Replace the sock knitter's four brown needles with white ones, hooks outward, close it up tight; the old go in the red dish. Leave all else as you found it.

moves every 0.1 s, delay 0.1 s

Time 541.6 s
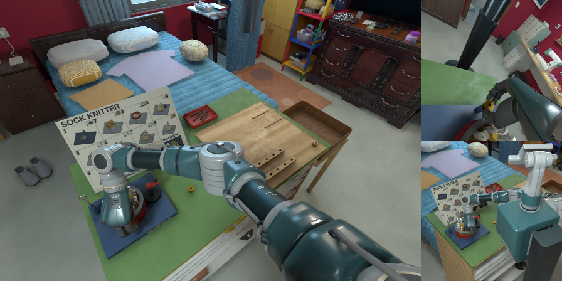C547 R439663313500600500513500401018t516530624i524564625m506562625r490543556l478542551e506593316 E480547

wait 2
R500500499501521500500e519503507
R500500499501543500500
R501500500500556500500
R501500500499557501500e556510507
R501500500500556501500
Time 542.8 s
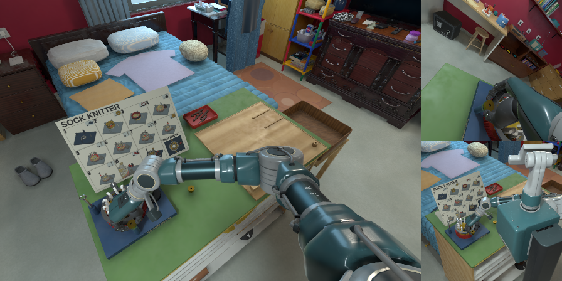C548 R439663313500600500405500469018t515530624i524564625m506562625r490543556l478542551e541602317 E480547

R501499501500543500500
R500499501501525500500
hold
hold
R500499500500500500500
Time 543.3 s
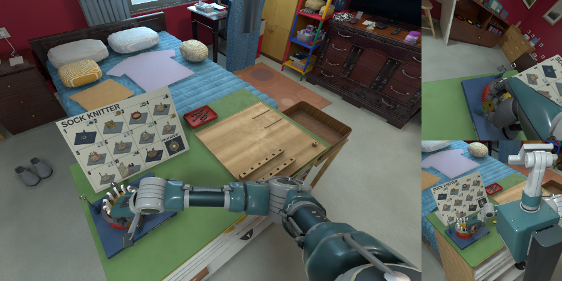C547 R439663313500600500403500525018t516530624i524564625m506561625r490543556l478542551e545615307 E480547

R500500500t500513497i498492498m500494498
Rt500505499i499497499m500498499
R500500500501497499500t500499500i500501500m500501500
R500501499501481499500t500499500i500501500m500501500
R500501499500462499500t500498500i500502500m500502500e496477521
R500501499500452499500t500498500i500502500m500502500
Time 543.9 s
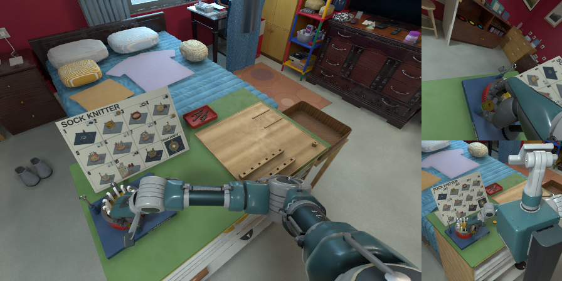C547 R439663313500600500401500517021t517528625i524566625m506563625r490543556l478542551e545613309 E480547

R499500498500450500500t500496500i500502500m500504500
R499500497500449500500i500502500m500504500
R499499497499446500500i500501500m500503500
R499499497499444500500m500501500
R498499497499443500500i500499500
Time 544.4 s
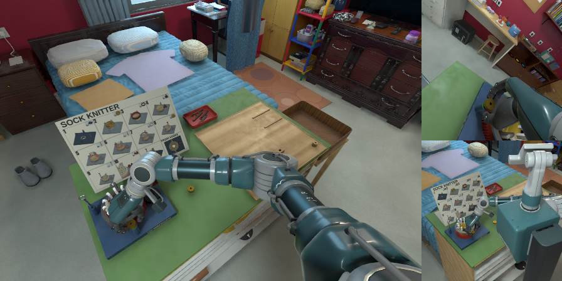C548 R439663313500600500430500429029t516524625i524570626m506568625r490543556l478542551e530602317 E480547

R499500497500443499500
R499499498501443499500t499500500m500501500r500498504l501498502
R500499498501453499500r500499504l500499503
R500499498500474499500r500498507l501498506
Rt499500500m500501500l500499503
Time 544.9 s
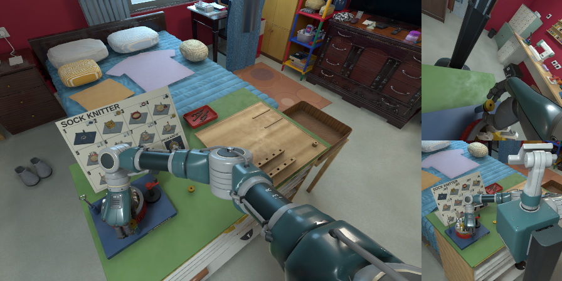C548 R439663312499600500511500401029t516524625i524569626m506568625r490541559l478541553e508596314 E480547

Rr500500504l501498503
Rr500500502l501499503
Rr500500502
Rl500500502
Rt500506500i500493500m500495500r500500502
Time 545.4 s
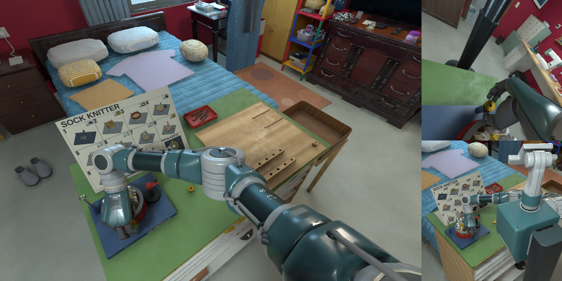C548 R439663312500600500513500401030t515524625i524569626m506569625r490541565l479539559e507596314 E480547

hold
Ri499493500m500495500
Rt500500499i499493500m500495500
Rt500503499i499497499m500499500
Rt501510498i499494498m500497499r500500498l500501499
Rt501517496i499493497m500495497r500500497l501500497
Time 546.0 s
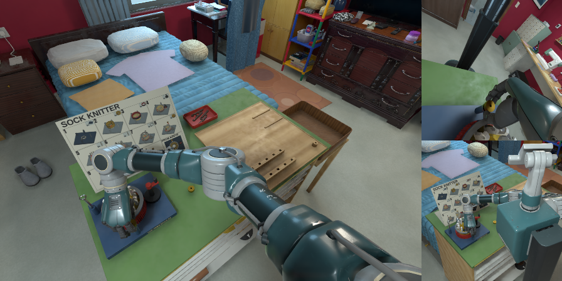C547 R439663312500600500513500401020t515528624i524562626m506564626r490541566l479539559e507596314 E480547

Rt502519495i499491497m500493497
R500499499500509500500i498489497m500492497r500500497l501501497
R499499499500530500500t501518495r500500497l501501497e529507507
R500500499500548501500
R500499499500555501500m499492497r500500497l500500498
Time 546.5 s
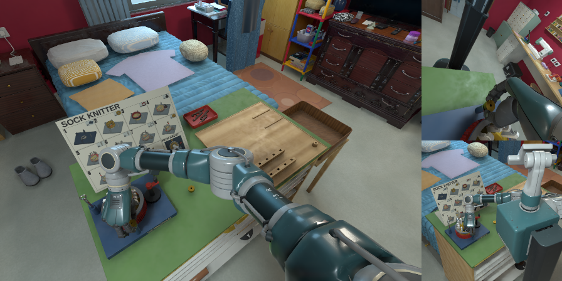C548 R439663312500600500478500402018t515530625i524562626m507564625r490541561l479540555e517598317 E480547

R499499499500556501500e554513502
R499499499500557500500r500501497l500500498
R499499499500556501500e545515492
R498499498500554501500e536530478
R499499499500552501500r499501498l500501499e526534472
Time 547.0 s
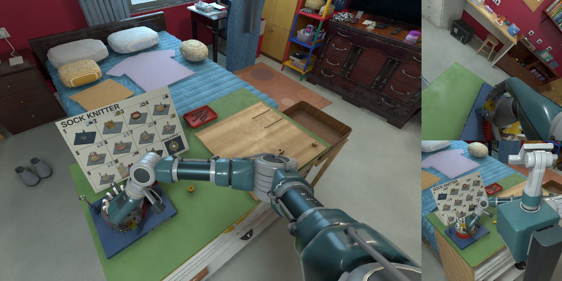C548 R439663312500600500411501454018t515530625i524562626m506564625r490541558l479540552e537604316 E480547

R499499499500552500500
R499499500500549500500
R499499500500532501500
R499499500501514501500t503518494r500501499l500501499
hold
